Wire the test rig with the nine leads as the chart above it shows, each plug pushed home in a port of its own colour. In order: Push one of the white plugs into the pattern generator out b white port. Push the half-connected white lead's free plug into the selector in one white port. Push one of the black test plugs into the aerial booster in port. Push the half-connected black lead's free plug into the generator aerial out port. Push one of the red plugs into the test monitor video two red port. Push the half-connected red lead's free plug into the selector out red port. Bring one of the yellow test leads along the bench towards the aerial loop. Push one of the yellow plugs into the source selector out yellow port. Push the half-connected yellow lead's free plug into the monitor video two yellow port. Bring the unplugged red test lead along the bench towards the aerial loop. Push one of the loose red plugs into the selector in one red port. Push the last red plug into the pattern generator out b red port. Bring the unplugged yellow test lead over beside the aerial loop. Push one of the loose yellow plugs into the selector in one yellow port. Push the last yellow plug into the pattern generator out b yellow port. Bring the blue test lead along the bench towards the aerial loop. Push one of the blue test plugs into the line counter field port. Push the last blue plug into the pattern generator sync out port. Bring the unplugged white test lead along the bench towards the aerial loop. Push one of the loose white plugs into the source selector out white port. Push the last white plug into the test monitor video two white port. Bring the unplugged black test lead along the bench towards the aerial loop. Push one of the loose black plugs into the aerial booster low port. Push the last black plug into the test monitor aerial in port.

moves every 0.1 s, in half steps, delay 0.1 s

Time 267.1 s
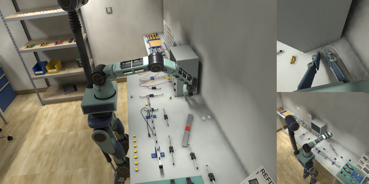C533 R575739585504580560600500493023e512624517

R500514500
R500504500
R500504500500500500490
R500504500500500500490
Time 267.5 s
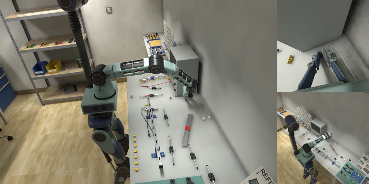C533 R575741585504579561600500493023e512627517

R500504500500500500490
R500504500498500501483
hold
R500502500500500500500
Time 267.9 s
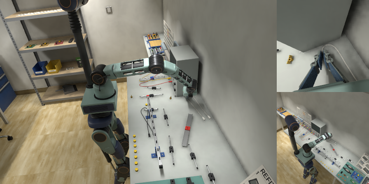C533 R576741585504580560600500493003e512627517

hold
hold
hold
hold
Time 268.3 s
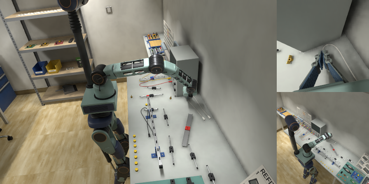C533 R575741585504580561600500493002e512627517

R500482500
R500462500e494464508
R503440497e491452504
R504430493
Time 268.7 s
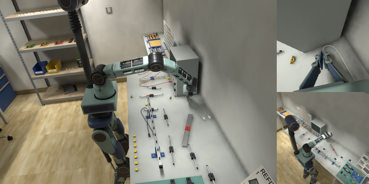C533 R575736584504580560600500493002e512623517

R511412485
R513400480
R517390477
R518382473498502501500
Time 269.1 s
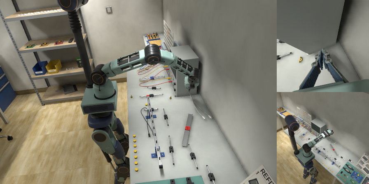C533 R578716581504580560600500493002e508611516

R519380468497506503500
R516382467495512503500
R517384462493518504500
R514384457491524504500
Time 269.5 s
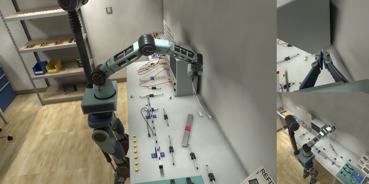C533 R582690574508582557599501486002e501596516

R515384453487530505500
R513388453486534508500
R508384452484538508500
R501384450482542509500
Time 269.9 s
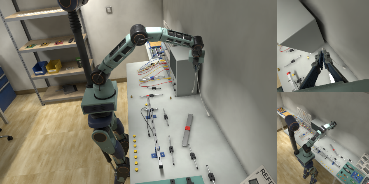C533 R585664564516587546593503463002e491582520

R485392458482546511500
R467398469481548513500
R444408484482550517500
R425418497484550519500
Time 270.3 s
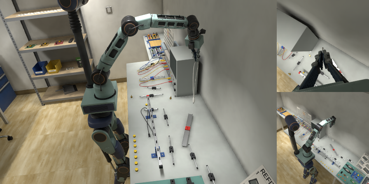C533 R580641555521594527574503433002e479570527

R407432510486550518500
R396442521487548520500
R388452529489546521500
R387462534491542521500
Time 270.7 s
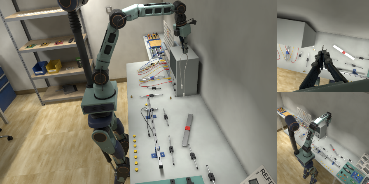C533 R560626558516598511544503410002e464561534

R393470532492538519500
R404472529492532517500
R420478525494528516500
R434482523495524514500
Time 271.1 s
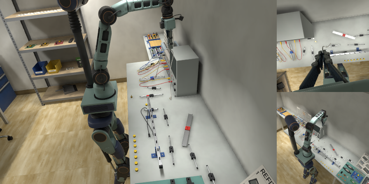C533 R538618564507600502518501402002e451556536

R449488517497518511500
R464490511498512507500
R481496507
hold
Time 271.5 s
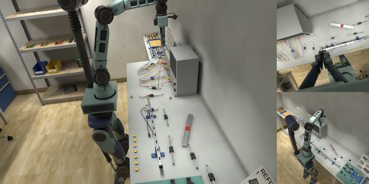C533 R528616567501600499505499400002e446554537

R500502500501500502500
R502500499
hold
hold
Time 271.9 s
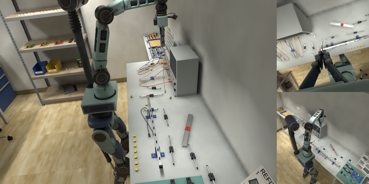C533 R528616567500600500505500400002e446554537

hold
B498503500
B495507500
B492512500
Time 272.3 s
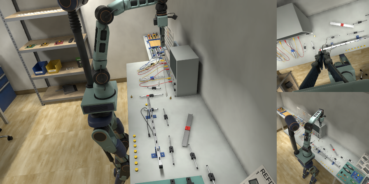C533 R527616568500600500505500400002e446554537

B489516500
B485520501
B483524501
B481527500
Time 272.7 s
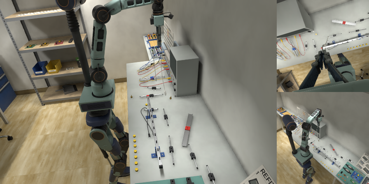C533 R521616575500600500505500400002e441554543

B479531500
B477533501
B476534501
B475535500
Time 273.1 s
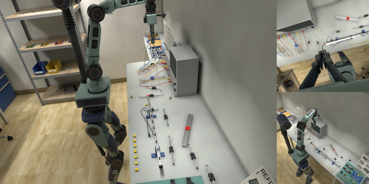C533 R511616589500600500505500400002e431554556

B474536500
B473538501
B474538501
B475536501
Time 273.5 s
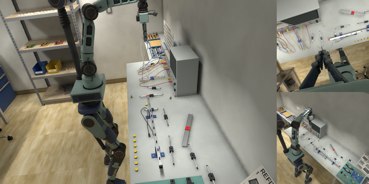C533 R498616605500600500505500400002e419554571

B475535501
B475535500
B477532500
B480528501
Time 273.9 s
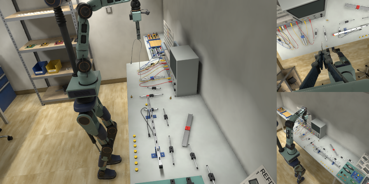C533 R486616620500600499506499400002e407554587

B482526501
B484523500
B487519500
B490515500
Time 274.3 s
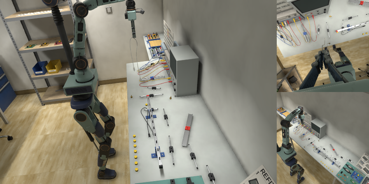C533 R478616630500600499506499400002e398554598

B493511500
B495506500
hold
hold
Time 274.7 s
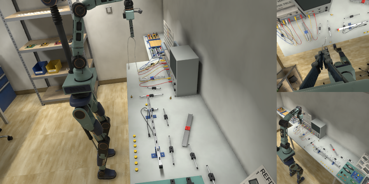C533 R475616634500600499506499400002e394554602

hold
hold
hold
hold
